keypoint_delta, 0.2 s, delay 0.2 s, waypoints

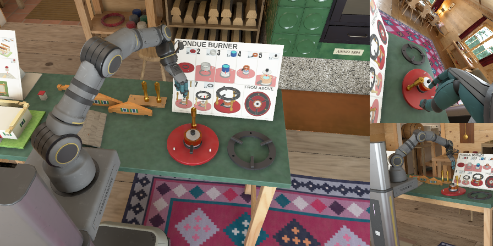R -36 765 854, 0 100 0, 53 0 -85, 19, tips 12 18 105, 13 61 106, 5 37 62. Base. Camera 936, -2 74 67, 100 3 0

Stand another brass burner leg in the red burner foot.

R410490570492500500508500500t501498500i499500500m500500500 B501500500
